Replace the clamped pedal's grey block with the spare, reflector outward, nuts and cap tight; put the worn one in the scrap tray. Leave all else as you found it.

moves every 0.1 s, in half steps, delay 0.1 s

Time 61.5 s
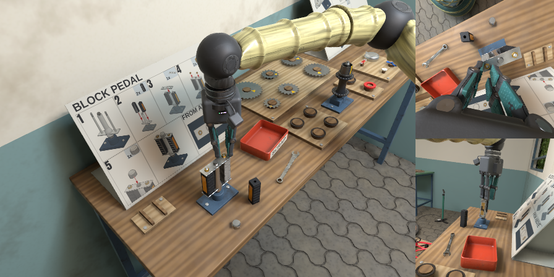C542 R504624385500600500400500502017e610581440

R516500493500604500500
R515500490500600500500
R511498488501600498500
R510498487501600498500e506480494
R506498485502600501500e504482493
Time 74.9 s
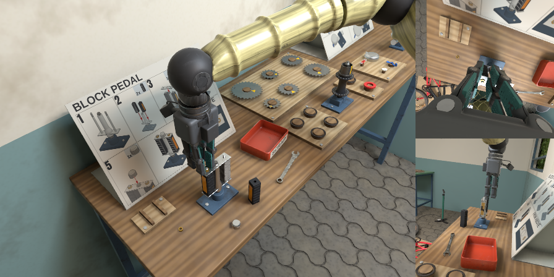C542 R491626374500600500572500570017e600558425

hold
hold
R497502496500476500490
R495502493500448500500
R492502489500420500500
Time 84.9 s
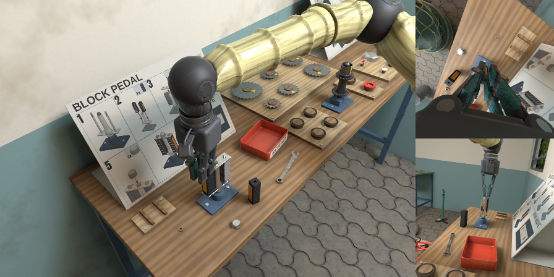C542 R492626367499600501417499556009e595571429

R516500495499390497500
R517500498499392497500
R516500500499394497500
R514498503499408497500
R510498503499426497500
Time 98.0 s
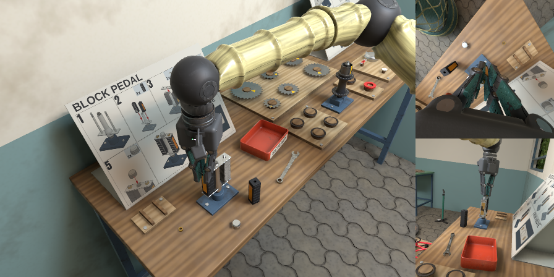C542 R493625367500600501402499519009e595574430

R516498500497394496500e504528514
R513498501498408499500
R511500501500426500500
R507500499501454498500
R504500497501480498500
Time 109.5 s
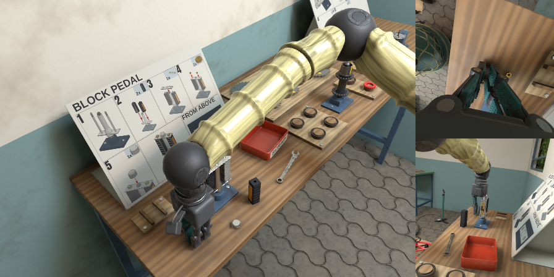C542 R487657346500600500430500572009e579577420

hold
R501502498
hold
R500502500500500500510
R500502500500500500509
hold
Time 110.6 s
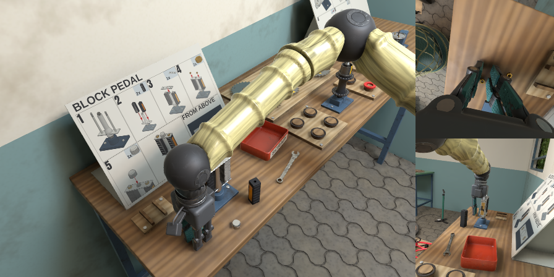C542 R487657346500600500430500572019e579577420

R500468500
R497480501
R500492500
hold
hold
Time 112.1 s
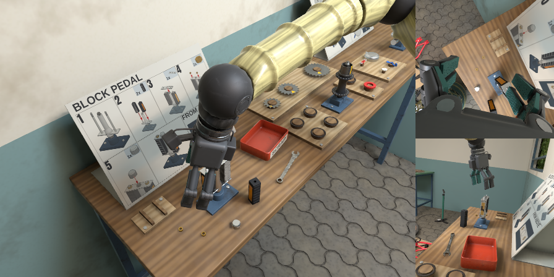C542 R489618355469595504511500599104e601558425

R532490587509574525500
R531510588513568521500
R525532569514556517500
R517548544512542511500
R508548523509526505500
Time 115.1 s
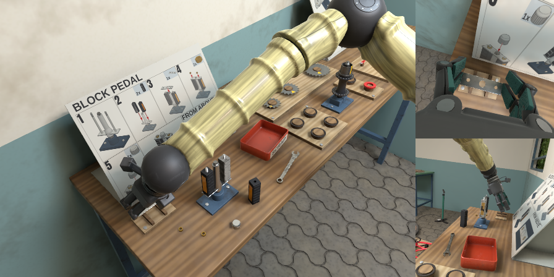C542 R456649366463584539572500569083e573561406

R501530498
R501514498
hold
R502504501
hold
R500500500
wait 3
R500500500500500500514
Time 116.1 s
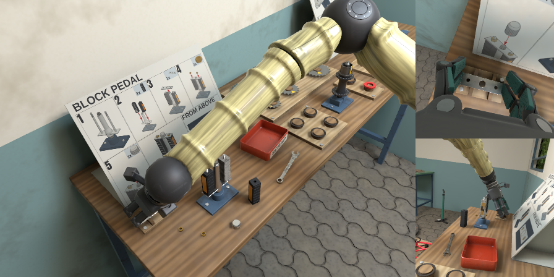C542 R456654366462584539572500570083e571565407

hold
R502502501
hold
hold
R500486500500498500500
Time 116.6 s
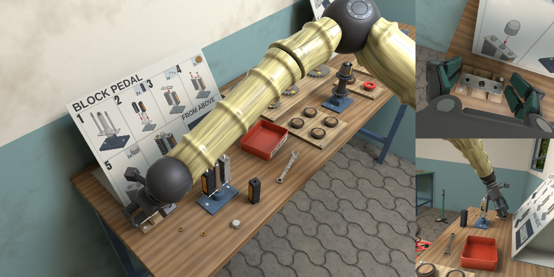C542 R456655366462584539572500570097e571565407

R500468500500496500500
R503438499500482500500
R506414501500466500500
R518400505500452500500
R529398509500444500500
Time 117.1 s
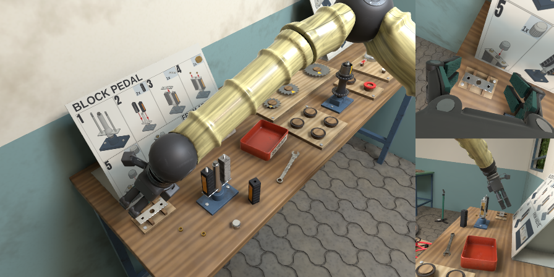C542 R457640366456584532558500581097e578560410

R547410515498436499500
R564426520498434499500
R581446527498432499500e618542589
R592466528498430499500
R597488531498430499500
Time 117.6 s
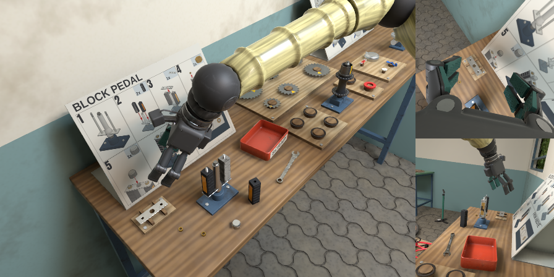C542 R474620371446584502502499600097e605562429

R600504531498432499500
R600520531498434499500
R596532529497438498500
R579548523497448496500
R555558517499458497500
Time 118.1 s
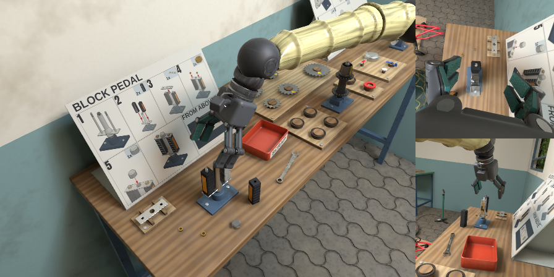C542 R499623380454584471446499584097e632581446

R530556508499470497500
R513542501499482497500
R504524497
R501510498500498500500
hold
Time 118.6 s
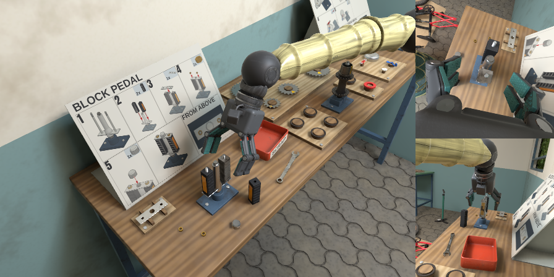C542 R505634381461584463431500572097e638590450

hold
R499508497501500498460
R499516497501500498460
R499518497500500500460
R501516498500500500460
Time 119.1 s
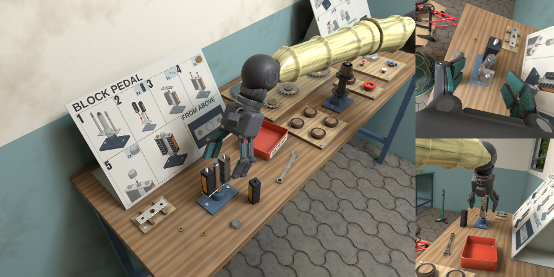C542 R505636381461584463430500572084e638590450

R501510498500500500478
hold
hold
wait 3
R498500499500500500477
hold
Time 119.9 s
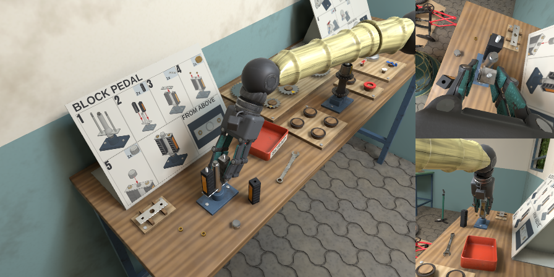C542 R505638381461584463430500572038e638591450

hold
R501500498
hold
hold
R500490500500500500490
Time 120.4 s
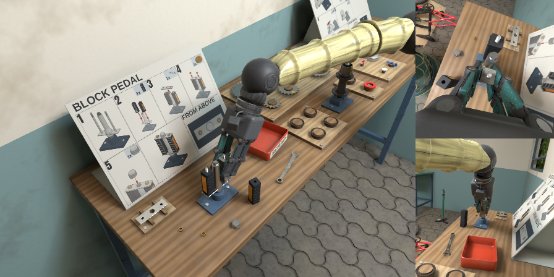C542 R505638381461584463430500572023e638591450

R500474500
R499450497
R499426497e500480496
R499412497e497478494
R500414500
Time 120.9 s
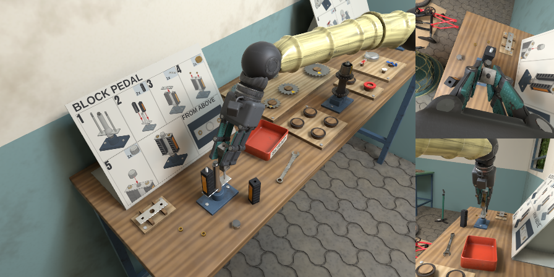C542 R505628381461584463430500572023e638588449

R505430507500504500500
R517454523500512500500
R533472544500526500500
R550486567500538500500
R559494579500548500500
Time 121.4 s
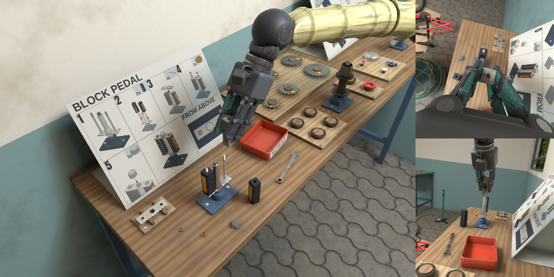C542 R510612388457584468441500581022e643584449

R563498584500556500500
R562502583501560498500
R560508582501562498500
R558522576501564498500
R557538573501564498500
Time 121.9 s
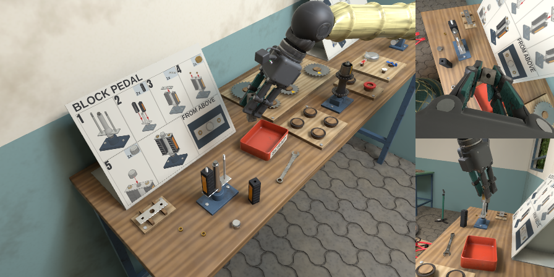C542 R526613411446584494490501599022e666592451

R549556564503562499500
R538576551503558499500
R525582533501550498500
R515578518501540498500
R507564508501528498500e491514504
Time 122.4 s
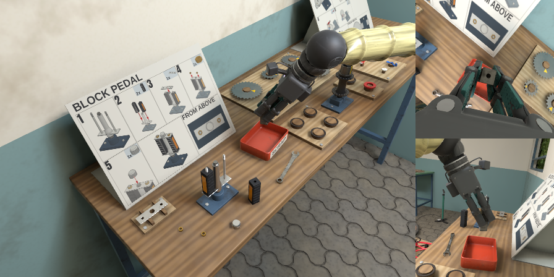C542 R536631425450584521540501591022e677601451

R503546502503518499500
R503526499501510498500
hold
R499500497500500500500
hold
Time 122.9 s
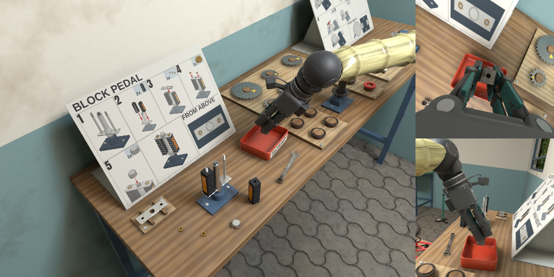C542 R537640426454584528551500586022e676603452

hold
hold
R501512498
R501526498
R500540500
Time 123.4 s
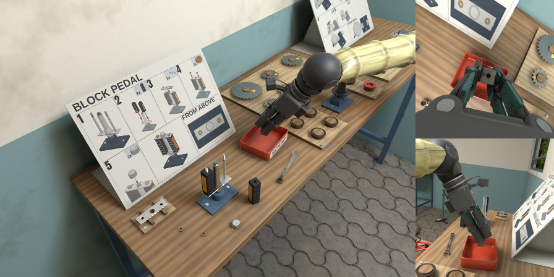C542 R537642426454584527551500586022e676603452

R500544500
R499536497
R499522497
R501510498
hold
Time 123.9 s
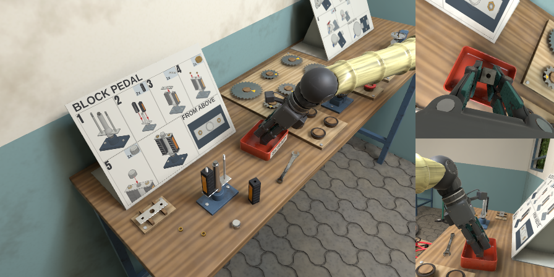C542 R537650426454584528551500586022e676605452

R501502498
hold
R500500500500500500500
hold
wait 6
R500500500500500500527
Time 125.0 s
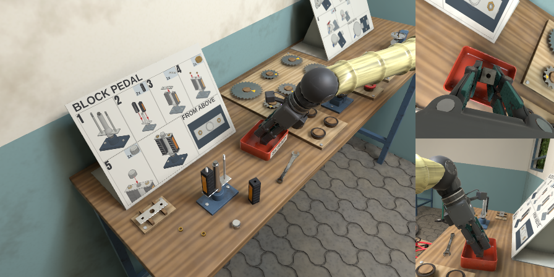C542 R537650426453584527551500586023e677606452

hold
R499500497
R500500496501500498500
hold
R498488499
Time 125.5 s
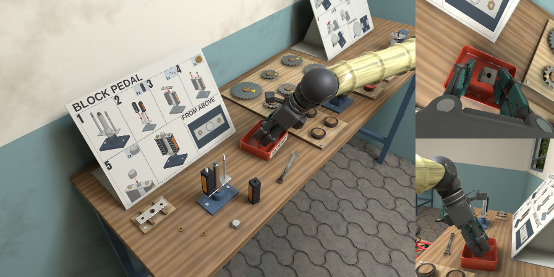C542 R537650426454584528551500586050e676605452

R500470500
R499442497500494500500
R498414495500484500500
R492406477498474499500
R484418447498464499500
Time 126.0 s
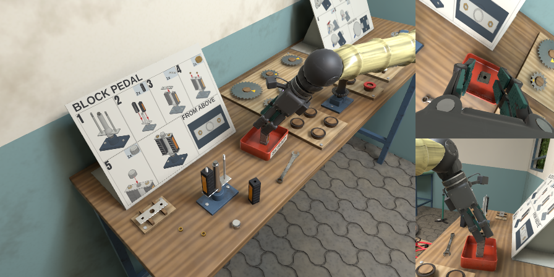C542 R537636425452584524544500590050e677603452

R474442419499454497500
R470468398499448497500
R467486387499446497500
R466498385499444497500e445468499
R466502385498444499500e439472498
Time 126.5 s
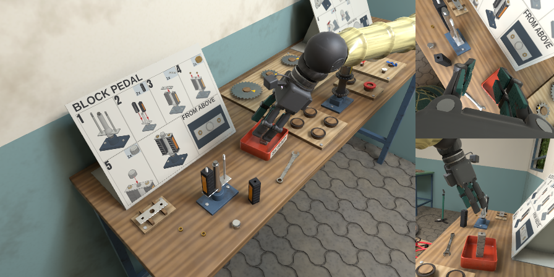C542 R530625401449586501501499600050e669594451

R466504385498446499500e433472497
R470510394498454499500
R476518408498464499500
R484526438498474499500
R493530471498484499500
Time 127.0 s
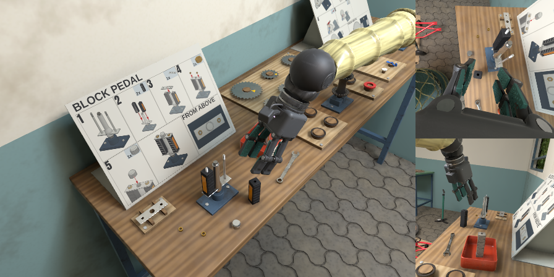C542 R523628374454587481461499592050e652586450

R499524490498492499500
R500512496
hold
hold
hold
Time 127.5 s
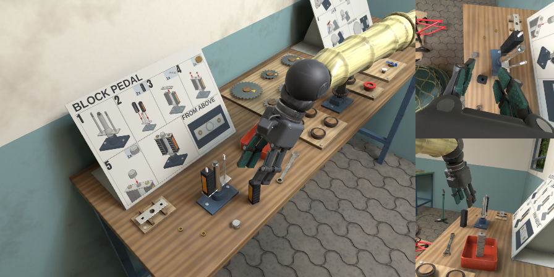C542 R522632372455587478456500590050e649586450

hold
R499518502
R499540502500498500500
R499562502
R499572502
R500562500
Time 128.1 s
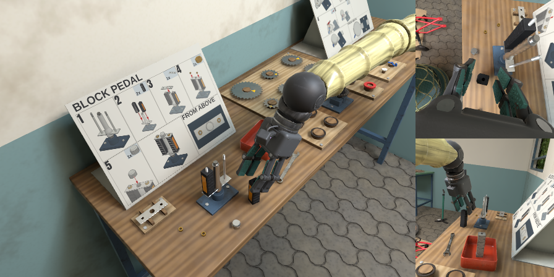C542 R522642372456587477455501589050e648589451

R501540498
R501520498
R501506498
hold
hold
R500500500502500501465
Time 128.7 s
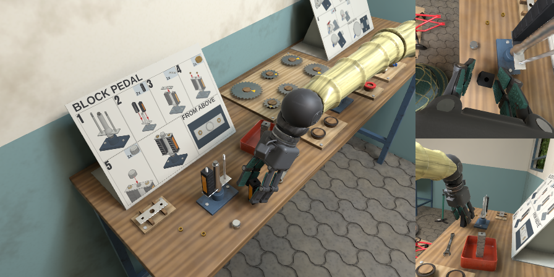C542 R522650372455587477455501590050e648592451

R500500500
hold
hold
hold
hold
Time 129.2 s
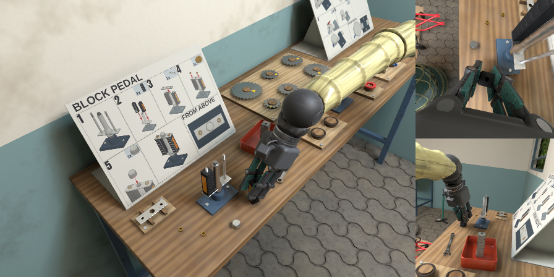C542 R522650372455587478455500590023e648592451

R501496498
R499484497500504500500
R498468499500514500490
R497452501500536500500e494478494
R497442501500560500500
R497442501501574498500
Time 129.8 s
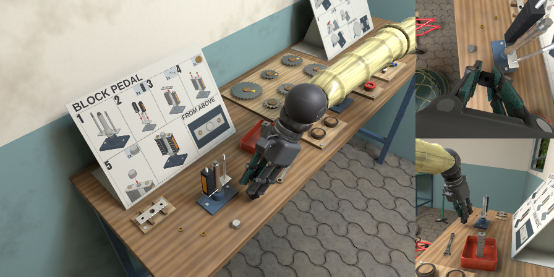C542 R522644373453586483467500595022e648589451

R496444503503580499500
R495446504503584499500
R494446503502588501500e433420460
R493446505503592499500e422418452
R493446505501596498500
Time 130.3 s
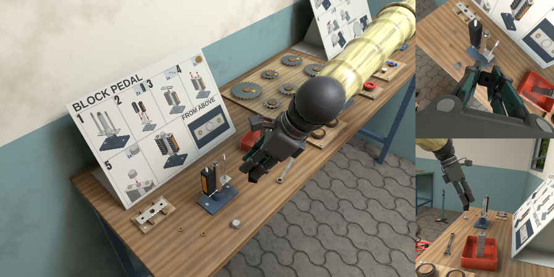C542 R521629374454587519540501592022e636571443

R490446506501600498500
R486448508503602499500
R478450511503602499500
R470456513503602499500e415448432
R463468516501600498500e420448426
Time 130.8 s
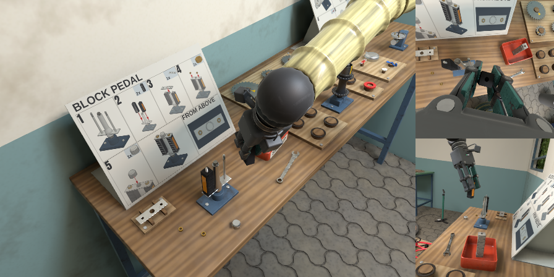C542 R518615376487587548597501525022e616550427

R456486521501594498500e428448421
R452496521503588499500e433446415
R453504519503574499500e443442409
R460508519502560501500e455444408
R474510513501540503500e469458428
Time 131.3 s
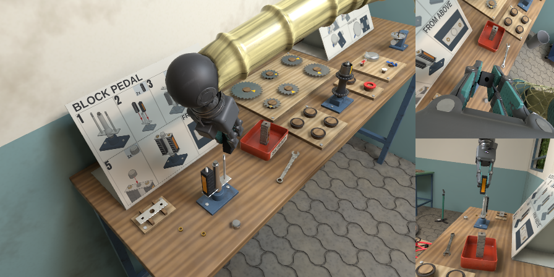C542 R506612381528586541583499445022e597536405

R487510507501522503500e482474454
R496506503502510501500e492486477
hold
hold
R500500500
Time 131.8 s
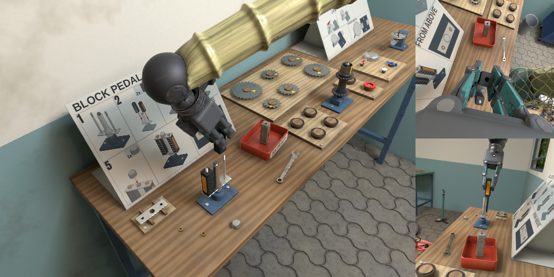C542 R503614383536586535570500428022e593530394

hold
hold
hold
hold
R507504492e505492491
R515508485e507482483
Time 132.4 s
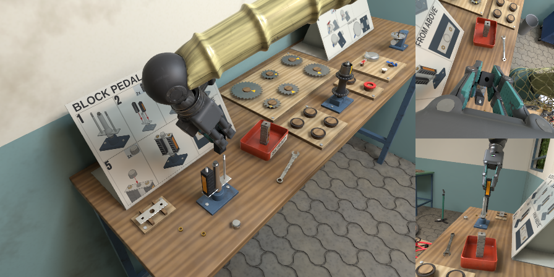C542 R503614383536586535570500428022e592530394

R512510486e505482480
R504510493e501486482
R500510500e500494488
Re500498496
hold
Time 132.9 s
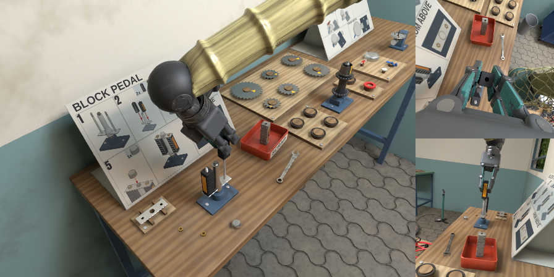C542 R505617381536586535570500428022e593527390

hold
R500516500
R500534500
R500554500
R500562500
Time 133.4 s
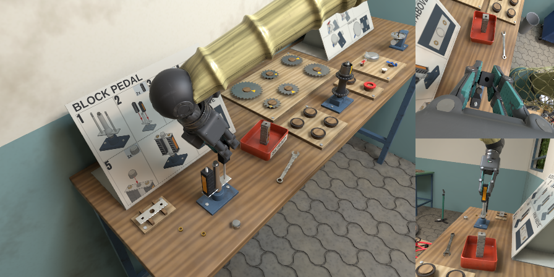C542 R505622381536586535570500429022e592528390

R500566500
R500560500
R500544500
R500528500
R500514500
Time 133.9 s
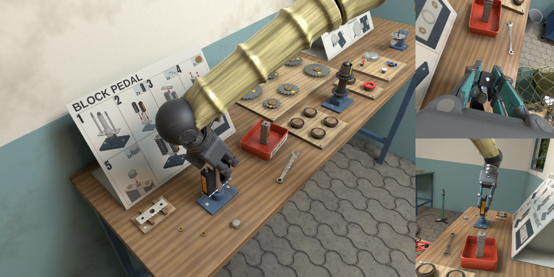C542 R505636381536586535570500428022e587532391

hold
hold
R500500500
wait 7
R500500500500500500540
R500502500500500500540
R500502500500500500540
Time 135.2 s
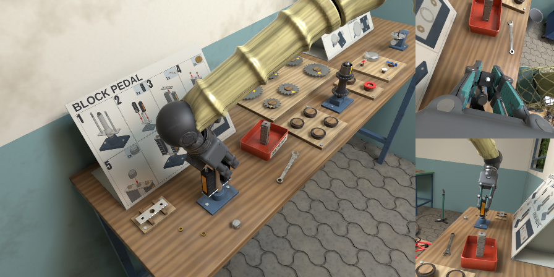C542 R505637381536586535570500428023e586533391

R500502500500500500540
R501500498500500500540
R501500498500500500527
hold
hold
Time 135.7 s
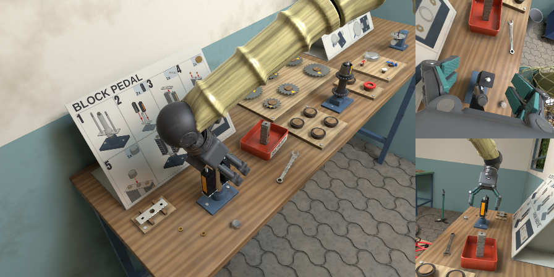C542 R505637381536586535570500428104e586533392

R500496500
R500480500
R497462498500496500500
R482444495500484500500
R463438488500468500500
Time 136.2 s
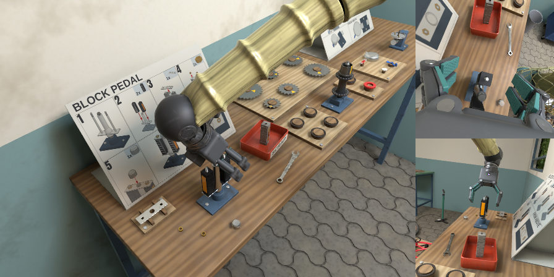C542 R504632381535587536572500430104e588531391

R436448480503452499500
R416464474503442499500
R404482471503436499500
R404494471503430499500
R407504473502428501500
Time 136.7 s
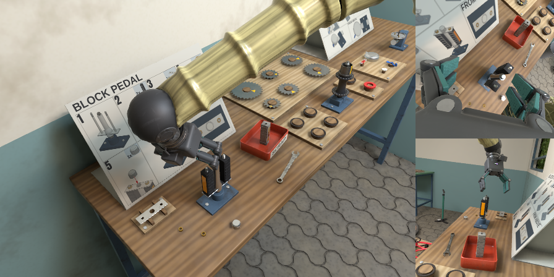C542 R487622376517586548594500467104e583530385

R408514472502428501500
R413534472502428501500
R421554474503428504500
R437572481501432503500e484544537
R455580486501438503500
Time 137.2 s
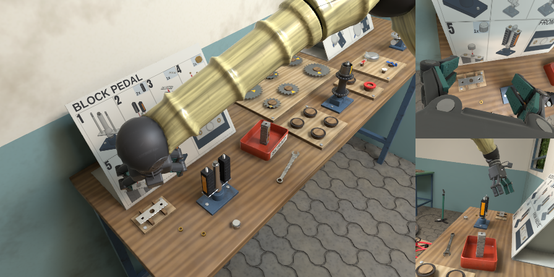C542 R462630368481585550593499537104e575537385

R471582491500448504500
R486572492500460504500
R496552495499474502500
R499536497499484502500
R501518498
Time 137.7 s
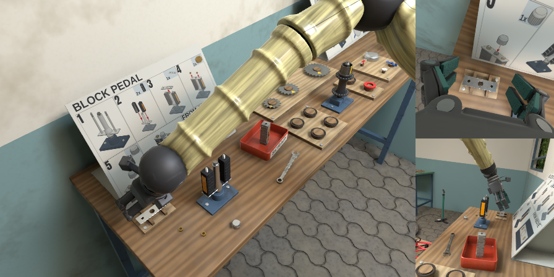C542 R456647366464584540573500568104e573547393

R501506498500498500500
hold
R500500500
hold
hold
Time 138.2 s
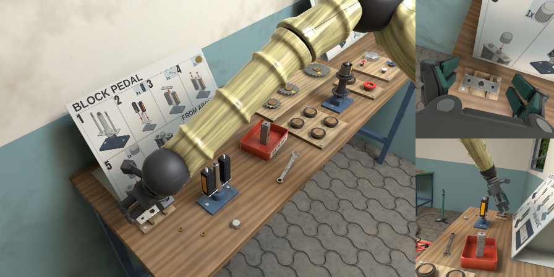C542 R456649366463584539572500570104e573548394

R500498500
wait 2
R502502501
R500512500
R500524500500502500500
R500528500
